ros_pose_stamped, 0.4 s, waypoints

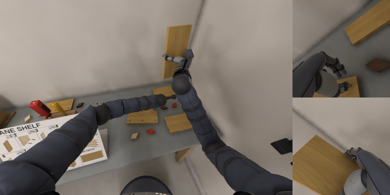R 645 -142 439, 91 42 0, 42 -91 0, 96, tips 14 -11 121, 21 119 116, 3 119 116, -14 119 114, -28 112 97. L 608 -55 49, 0 0 -100, -94 -33 0, 15, tips 16 -32 125, 24 -62 125, 6 -62 125, -10 -40 66, -21 -39 60. Base. Head 0 47. Camera 128 0 673, 68 0 -73, 0 -100 0
right_pose: {position: {x: 0.6446, y: -0.1422, z: 0.4394}, orientation: {x: -0.690, y: -0.153, z: -0.692, w: 0.151}}
right_gripper: {position: 0.0960}
right_thumb: {thumb_x: 0.0144, thumb_y: -0.0105, thumb_z: 0.1214}
right_index: {index_x: 0.0206, index_y: 0.1191, index_z: 0.1158}
right_middle: {middle_x: 0.0033, middle_y: 0.1194, middle_z: 0.1158}
right_ring: {ring_x: -0.0135, ring_y: 0.1190, ring_z: 0.1144}
right_little: {little_x: -0.0281, little_y: 0.1122, little_z: 0.0967}
left_pose: {position: {x: 0.6084, y: -0.0548, z: 0.0494}, orientation: {x: 0.817, y: -0.577, z: -0.002, w: 0.001}}
left_gripper: {position: 0.0155}
left_thumb: {thumb_x: 0.0165, thumb_y: -0.0317, thumb_z: 0.1248}
left_index: {index_x: 0.0238, index_y: -0.0622, index_z: 0.1250}
left_middle: {middle_x: 0.0059, middle_y: -0.0621, middle_z: 0.1249}
left_ring: {ring_x: -0.0097, ring_y: -0.0402, ring_z: 0.0659}
left_little: {little_x: -0.0214, little_y: -0.0389, little_z: 0.0598}
base: {forward: 0.0000, left: 0.0000, turn_left: 0.000}
head: {pan: 0.001, tilt: 0.821}

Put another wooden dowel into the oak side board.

right_pose: {position: {x: 0.6462, y: -0.1420, z: 0.4397}, orientation: {x: -0.690, y: -0.153, z: -0.691, w: 0.151}}
right_thumb: {thumb_x: 0.0163, thumb_y: 0.0148, thumb_z: 0.1252}
right_index: {index_x: 0.0217, index_y: 0.1061, index_z: 0.1209}
right_middle: {middle_x: 0.0040, middle_y: 0.1145, middle_z: 0.1169}
right_ring: {ring_x: -0.0115, ring_y: 0.1140, ring_z: 0.1164}
right_little: {little_x: -0.0282, little_y: 0.1123, little_z: 0.0968}
left_pose: {position: {x: 0.5920, y: -0.0007, z: 0.1134}, orientation: {x: 0.817, y: -0.577, z: 0.000, w: -0.002}}
left_thumb: {thumb_x: 0.0159, thumb_y: -0.0315, thumb_z: 0.1241}
left_index: {index_x: 0.0239, index_y: -0.0616, index_z: 0.1251}
left_middle: {middle_x: 0.0059, middle_y: -0.0620, middle_z: 0.1249}
left_little: {little_x: -0.0211, little_y: -0.0394, little_z: 0.0596}
base: {forward: 0.0002, left: 0.0000, turn_left: 0.000}
head: {pan: -0.001, tilt: 0.821}
